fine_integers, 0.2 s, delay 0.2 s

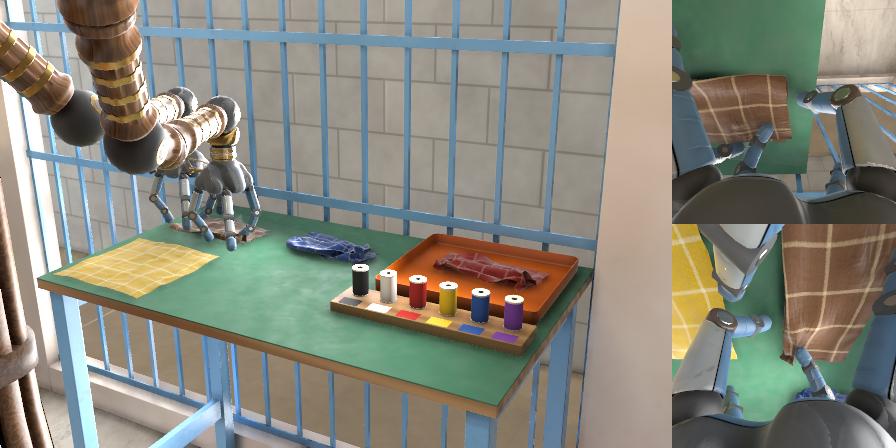R 673 54 0, -6 0 -100, 69 -72 -4, 56, tips 0 -38 179, 146 0 157, 1 38 178, -145 0 159. L 733 231 0, -6 0 -100, -68 73 4, 56, tips 0 38 179, 146 0 157, 0 -38 179, -146 0 158. Base. Camera -658 -1056 618, 81 49 -33, 51 -86 -2
67317,5423,-3,-28964,-11584,803,5620,0,-3812,17871,14617,3,15737,57,3768,17849,-14465,0,15887,73260,23141,-42,11364,-28739,-345,5623,0,3788,17894,14607,1,15721,23,-3795,17852,-14610,-18,15754,0,0,0

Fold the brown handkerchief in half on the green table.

66808,5525,-43,-29281,-10752,789,5608,0,-3883,17900,14568,4,15699,-32,3816,17851,-14633,0,15786,73825,23171,-54,10674,-29077,-344,5790,0,3781,17896,14550,1,15754,-21,-3942,17967,-14555,-20,15727,2,-13,3
